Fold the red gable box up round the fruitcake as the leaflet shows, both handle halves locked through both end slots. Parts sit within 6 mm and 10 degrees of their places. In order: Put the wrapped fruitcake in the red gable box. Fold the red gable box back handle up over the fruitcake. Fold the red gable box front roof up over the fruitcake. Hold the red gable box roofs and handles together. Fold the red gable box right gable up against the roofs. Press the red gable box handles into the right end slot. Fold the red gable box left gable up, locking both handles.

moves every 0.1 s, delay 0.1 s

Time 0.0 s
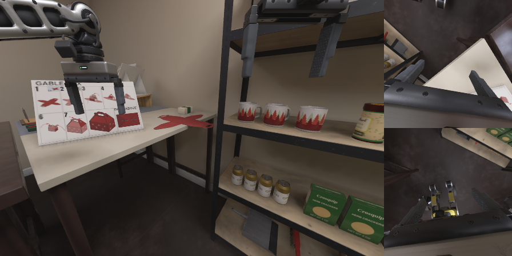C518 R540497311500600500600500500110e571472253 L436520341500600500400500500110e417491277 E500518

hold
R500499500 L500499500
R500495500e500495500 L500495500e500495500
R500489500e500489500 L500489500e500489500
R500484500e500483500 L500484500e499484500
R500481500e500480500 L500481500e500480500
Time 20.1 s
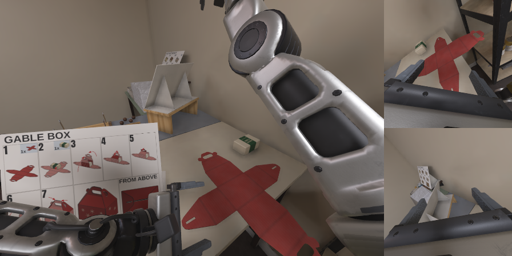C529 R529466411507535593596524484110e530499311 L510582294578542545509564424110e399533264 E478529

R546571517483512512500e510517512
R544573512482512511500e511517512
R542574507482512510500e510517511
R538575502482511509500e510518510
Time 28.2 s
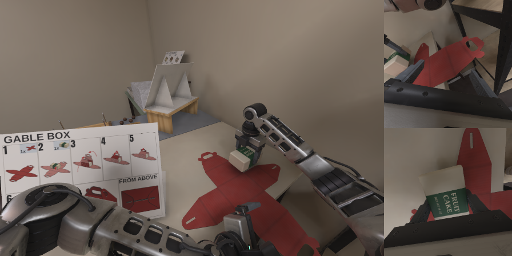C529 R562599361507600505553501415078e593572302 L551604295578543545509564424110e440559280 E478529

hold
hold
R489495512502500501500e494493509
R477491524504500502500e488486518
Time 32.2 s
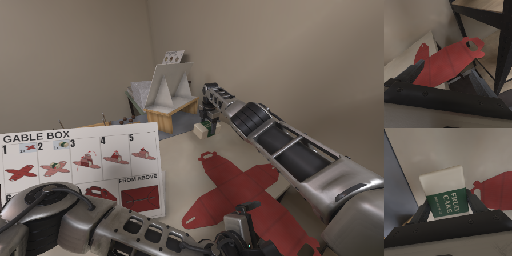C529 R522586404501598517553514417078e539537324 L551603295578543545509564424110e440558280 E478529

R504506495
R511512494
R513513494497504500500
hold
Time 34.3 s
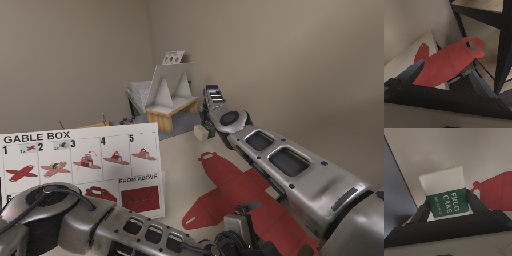C529 R523588403500598517553515416078e529541322 L551604295578543545509564424110e440559280 E478529

Re498491499 Le500500500
Re498490500 Le499500500
hold
Re499488499
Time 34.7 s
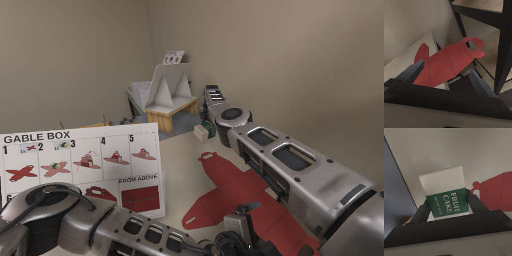C529 R523588403500599517553514416078e528538322 L551604295578543545509564424110e440559280 E478529

Re500491500
Re500492500
Re501484500
hold
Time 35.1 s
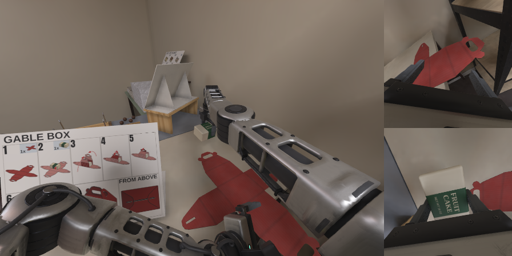C529 R523588403500599517553514416078e528536321 L551604295578543545509564424110e440559280 E478529

Re502491501
Re503490501
hold
Re504493501
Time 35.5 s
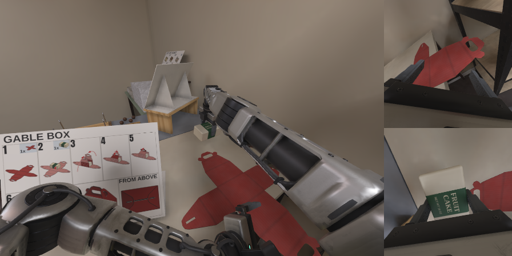C529 R523588403500599517553515416078e529531321 L551604295578543545509564424110e440559280 E478529

hold
Re505494502
hold
hold
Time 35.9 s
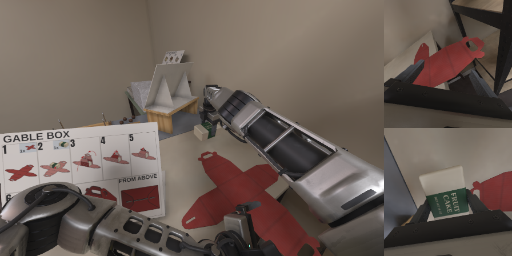C529 R523588403500599517553514416078e531529322 L551603295578543545509564424110e440558280 E478529

hold
R503500490499500500500
R506501481499500499500
R507500476499501499500e472474485
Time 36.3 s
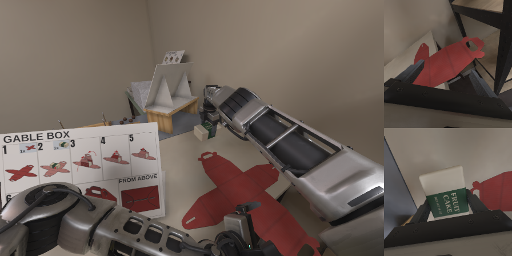C529 R523588402500599516553514416078e529526321 L551603295578543545509564424110e440559280 E478529

R511501469498501499500e469480481
R515503461497501498500e467481477
R517503454497501498500e471479475
R518504450497501498500e477478476
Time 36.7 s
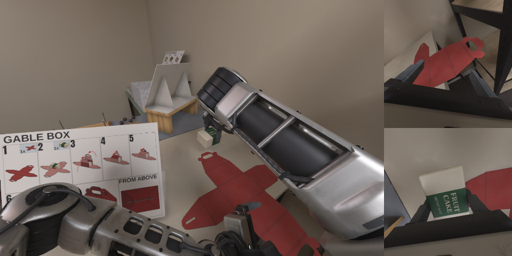C529 R528590389502599514552511416078e515516312 L551604295578543545509564424110e440559280 E478529

R519505448496501498500e484477477
R519506448496501498500e490478480
R519507449496501498500e494480482
R519508449496502498500e502476485
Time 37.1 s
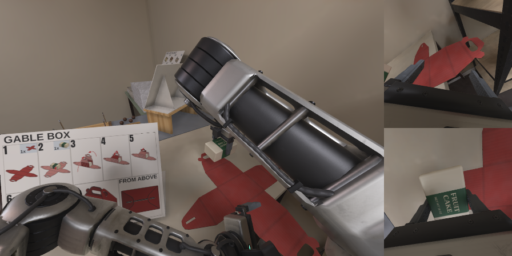C529 R536593367504599510551506414078e508506302 L551604295578543545509564424110e440559280 E478529

R518509450496502498500e511472488
R518510450497501498500e511476490
R516511454497500499500e508483493
R514511460e506490496
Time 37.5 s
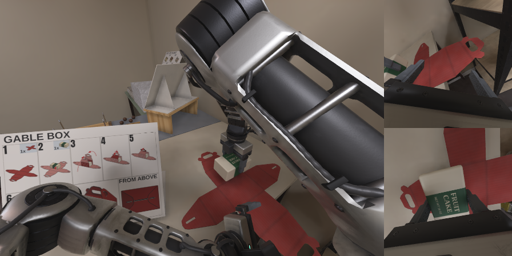C529 R544597346508600506550501413078e510496296 L551604295578543545509564424110e440559280 E478529

R511511471e502498499
R508510481e499503501
R504506490e498504502
R502502496e498502501
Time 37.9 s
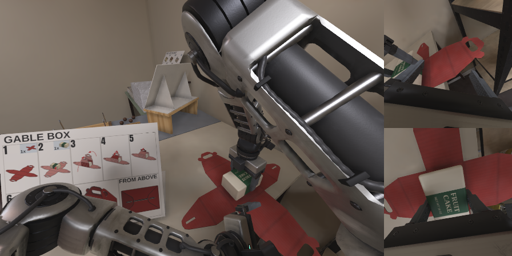C529 R549602332508600504550500413078e512494296 L551604295578543545509564424110e440559280 E478529

hold
hold
hold
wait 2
R499502500
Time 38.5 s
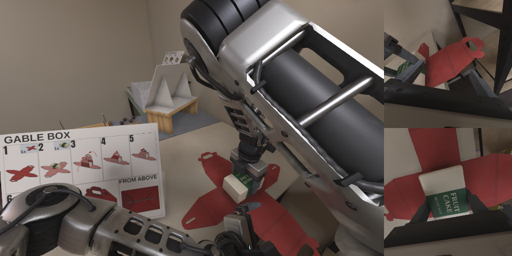C529 R550603331508600504550499413078e511494296 L551604295578543545509564424110e440559280 E478529

R498505500
R499505500e497506502
R500502500
R500500500
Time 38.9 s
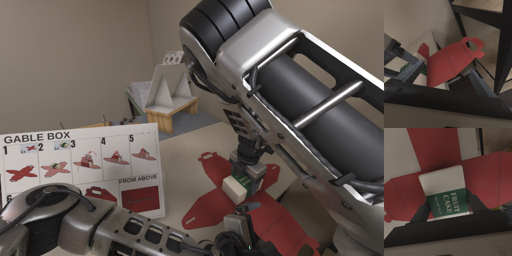C529 R549605332508600504550499413078e511496297 L551604295578543545509564424110e440559280 E478529

R500501500500500500518
hold
hold
hold
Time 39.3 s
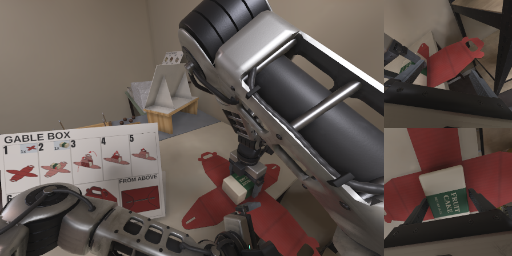C529 R549606332508600504550500413096e511496297 L551604295578542545509564424110e440559280 E478529

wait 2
R504493502500500500514 L499500500
R509484505
R516473510 L499500500
R519467514
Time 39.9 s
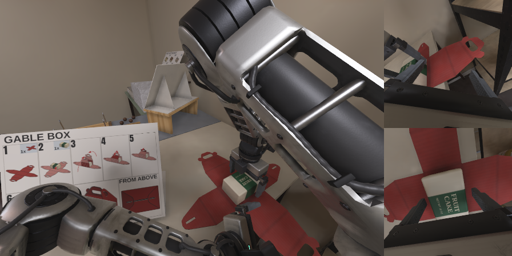C529 R551603333508600504550500413110e511495297 L551604295578542545509564424110e440559280 E478529

R507471523
R490481533499500501500e497505502
R477491537499500502500e496511507
R471498538499500502483e495515509
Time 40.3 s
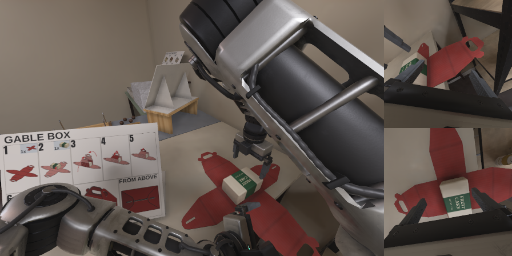C529 R553591343507600504550500413110e511494296 L551604295578542545509564424110e439559280 E478529

R468503537499500502500e496518511
R466506536499500503460e498520513
R467508535499500503470e501521516
R467510535499500503466e503523517
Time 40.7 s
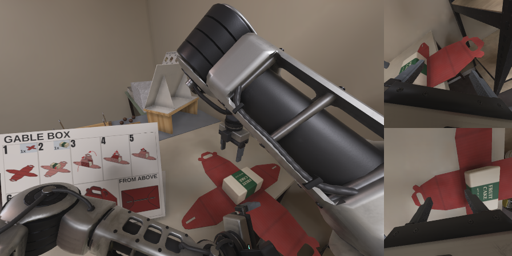C529 R540591358504600502550499413068e510502301 L551604295578542545509564424110e440559280 E478529

R468513535499500503500e505526518
R469515534499500502496e508528519
R474515530e507529517
R480515526e505532514
